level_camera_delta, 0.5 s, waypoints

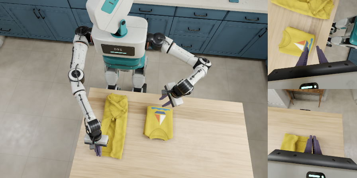R -215 1124 52, -2 87 -49, -99 5 13, 5. L 182 1004 348, -26 97 2, -31 -11 94, 35. Base. Camera 1155, 0 92 40, 100 0 0

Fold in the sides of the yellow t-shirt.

R490505501501500501501 L500500500500500500500 B500500500
